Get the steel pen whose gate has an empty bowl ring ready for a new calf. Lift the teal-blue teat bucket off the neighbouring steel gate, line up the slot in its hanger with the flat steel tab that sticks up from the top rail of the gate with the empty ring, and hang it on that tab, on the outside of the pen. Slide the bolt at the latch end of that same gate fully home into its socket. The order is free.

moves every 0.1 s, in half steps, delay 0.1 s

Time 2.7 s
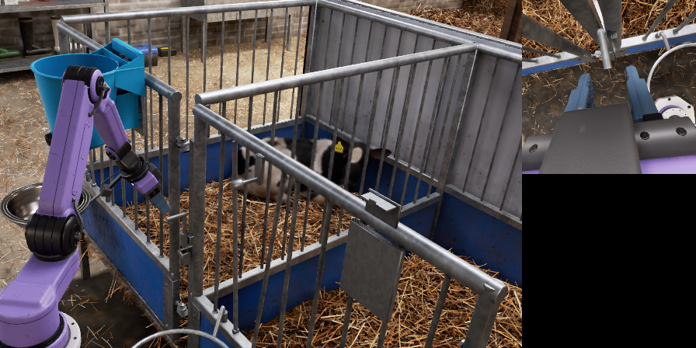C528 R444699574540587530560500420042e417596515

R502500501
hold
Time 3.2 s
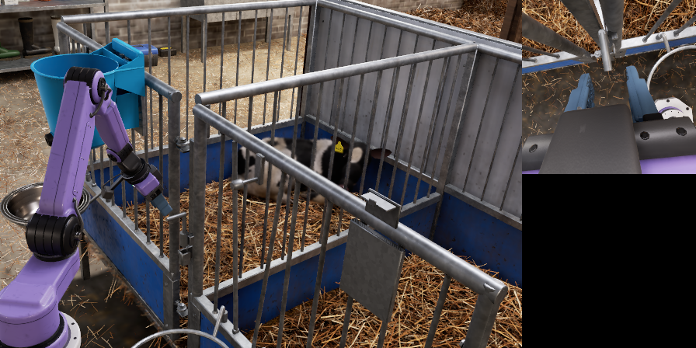C528 R445699574540587530561500420042e417597516

R518538516
R521546522500500500493
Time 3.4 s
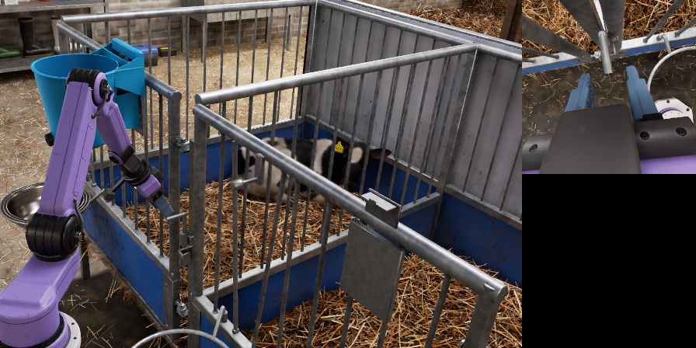C528 R446702575540587530561500420037e418598518

R521546522
R516540518
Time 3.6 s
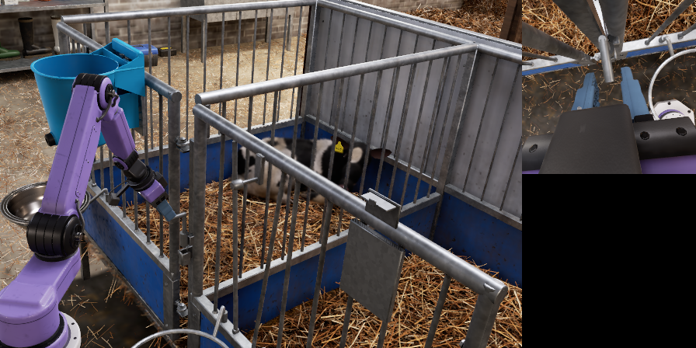C528 R448707577540587530561500420030e420602522

R511526511
hold
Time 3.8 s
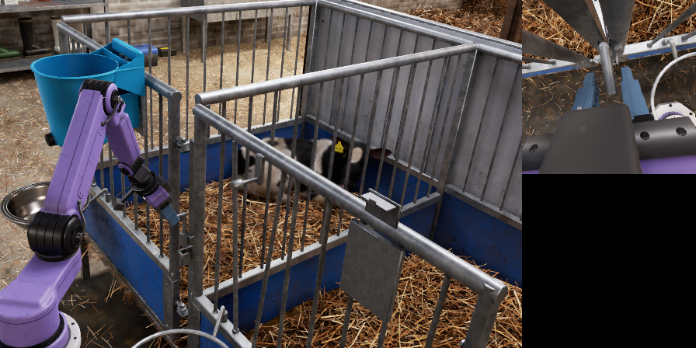C528 R450712579540587530560500420030e421606525

hold
R500500500500500500470
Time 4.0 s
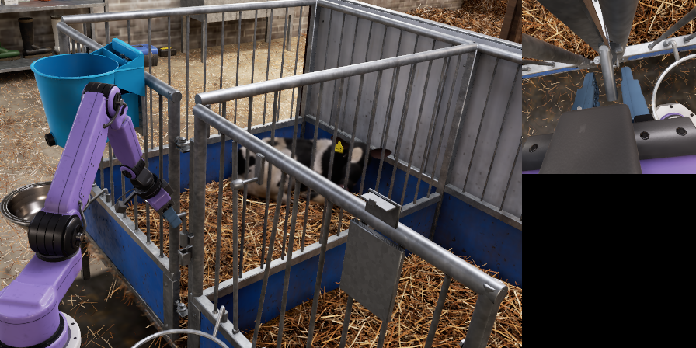C528 R451713580540587530560500420030e422607526

R500500500
hold
hold
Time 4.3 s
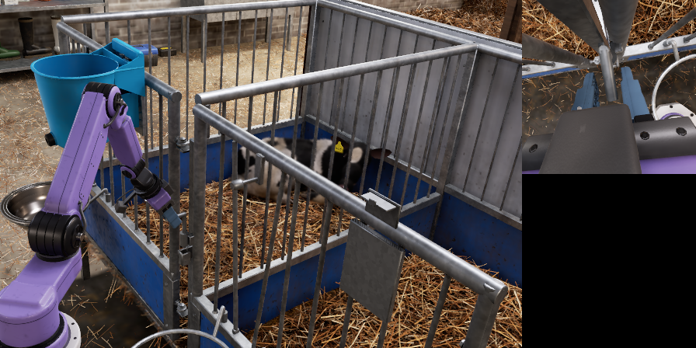C528 R451713580540587530560500420030e422607526

hold
hold
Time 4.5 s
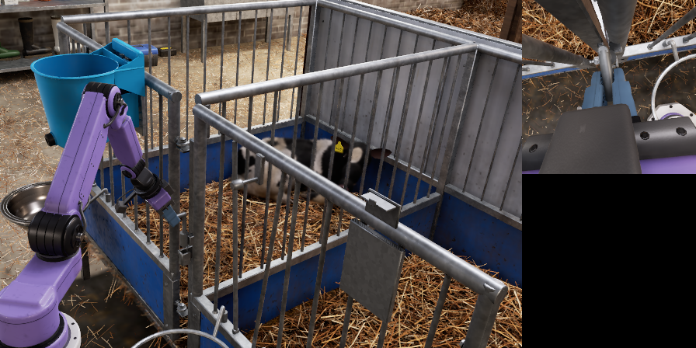C528 R451713580540587530560499420012e422607526

hold
R498508503
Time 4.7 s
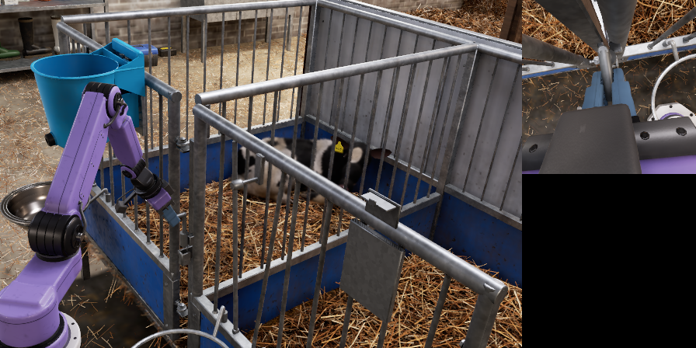C528 R451713580540587530560500420012e422607526

R498522503
R498532503
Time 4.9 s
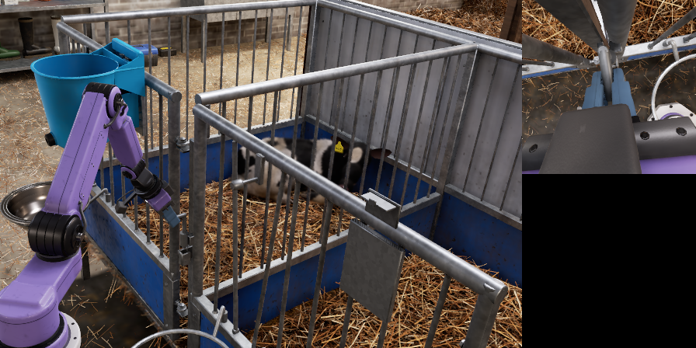C528 R451714580540587530560500420012e422608526

R498538503
R498540503
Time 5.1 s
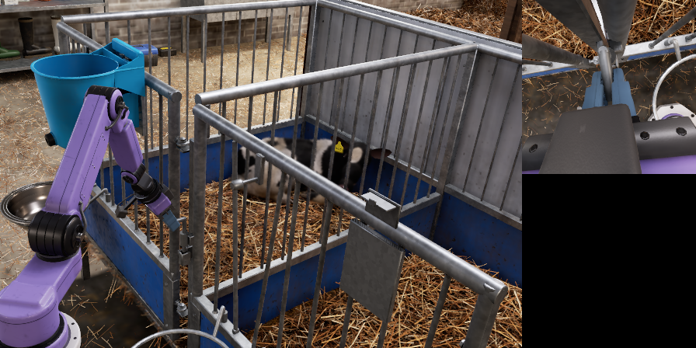C528 R451717580540587530561500420012e422610528

R498540503
R498538503
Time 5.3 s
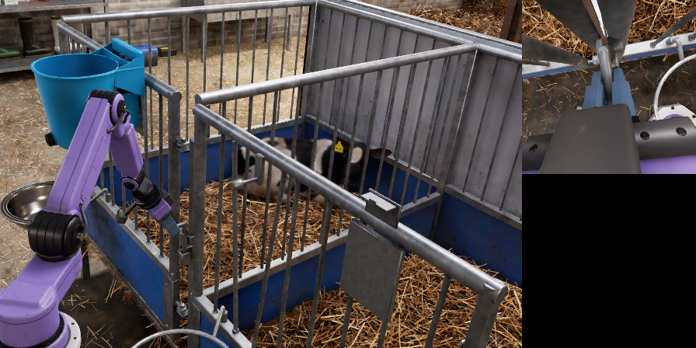C528 R451722580540587530560500420012e423613530

R498534503
R496524502
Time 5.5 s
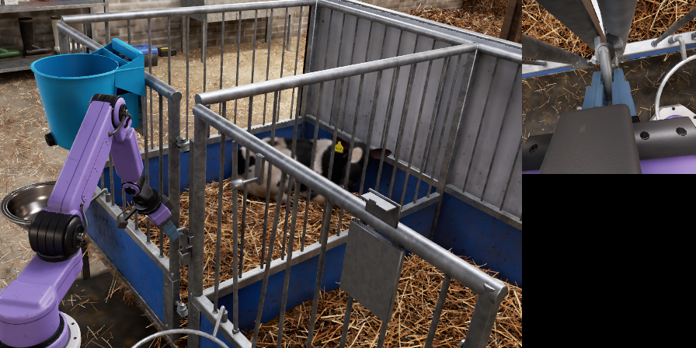C528 R451725580540587530561499420012e423615531

R502500501
R500500500
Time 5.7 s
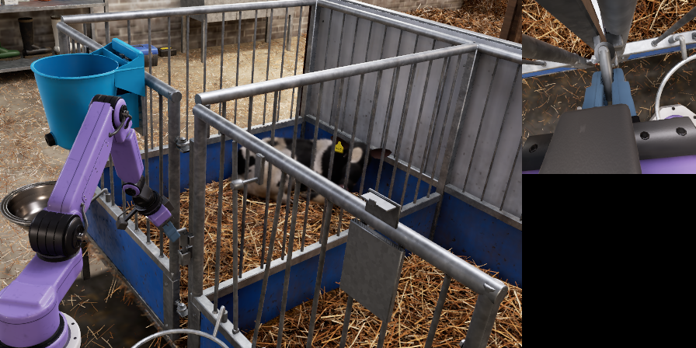C528 R451725580540587530561499420012e423616532

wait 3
R500508500
R500512500
R500514500
hold
hold
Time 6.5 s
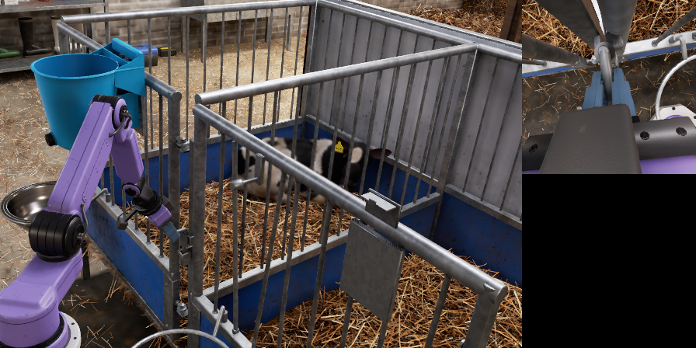C528 R451725580540587530561500420012e423616532

R500514500500500500533
hold
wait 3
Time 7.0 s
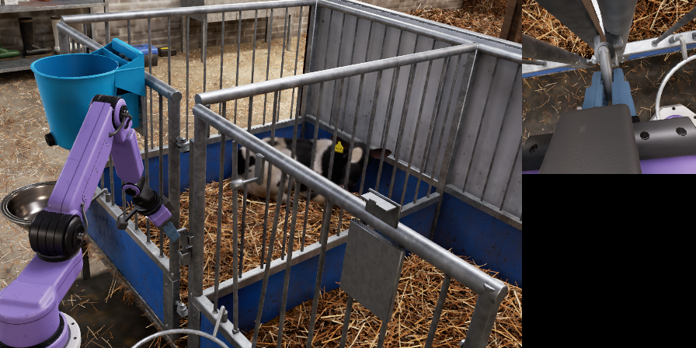C528 R451726579539587530561500420020e423616532

hold
R497488498
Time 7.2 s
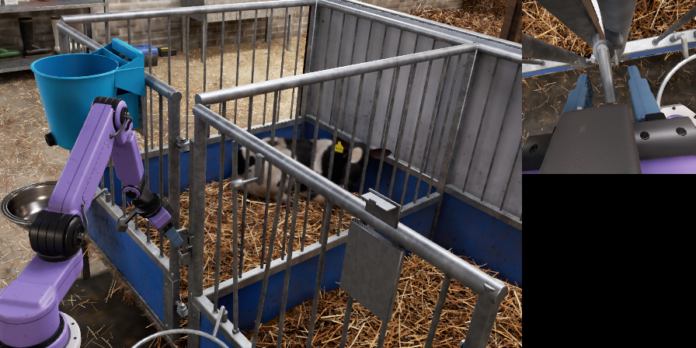C528 R451727580540587530561499420045e424617533

R489472491
R480452487
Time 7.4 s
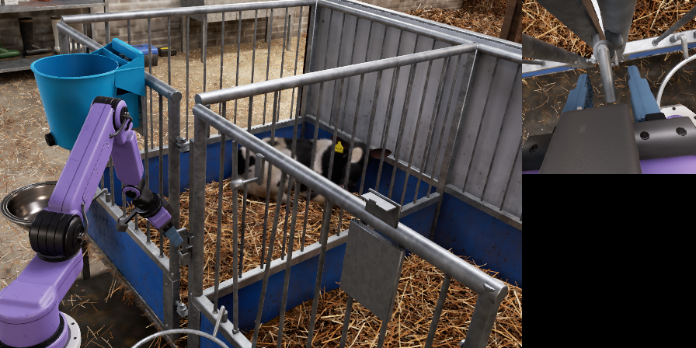C528 R451726579540587530561500420045e423617532

R473436479
R468424480
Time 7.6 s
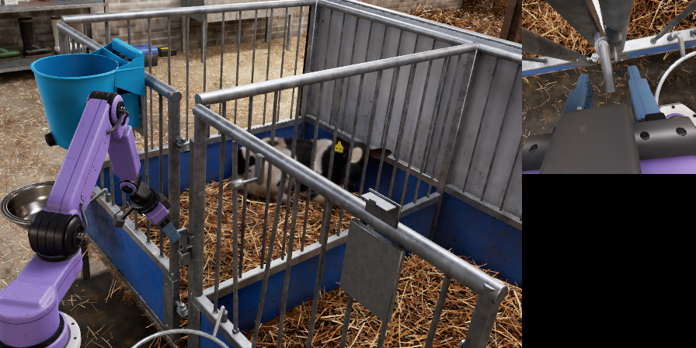C528 R449721578540587530561500420045e421612530

R464416484503500500500
R462410493506500499500
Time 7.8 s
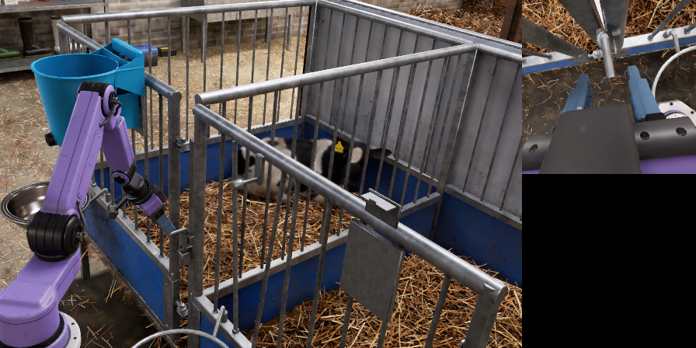C528 R446715576540587530561500420045e418605525

R461404505509500502500
R460402515510500503500
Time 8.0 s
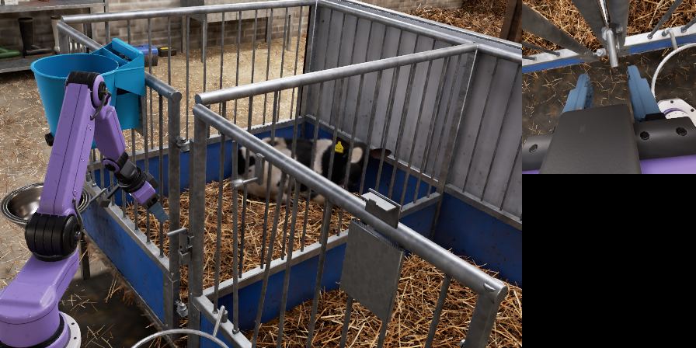C528 R441703575540586532561502421045e415598518

R460402522510498503500
R459402526513498503500
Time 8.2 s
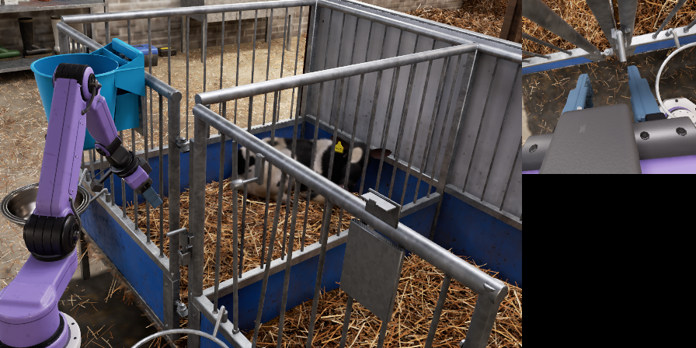C528 R437692576539585536561505421045e412593511

R459402526513498503500
R459402523512496504503
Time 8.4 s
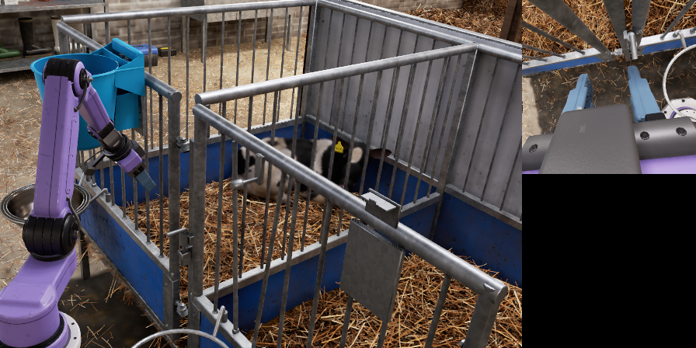C528 R432681579538584540561510422045e410589505

R459400523511496506500
R460400525511496506500
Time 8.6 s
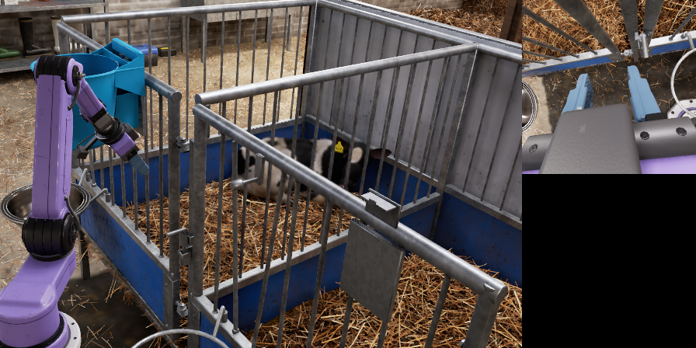C528 R429673581537582543562513423045e409587500

R460400522511496506500
R460402522511496506500
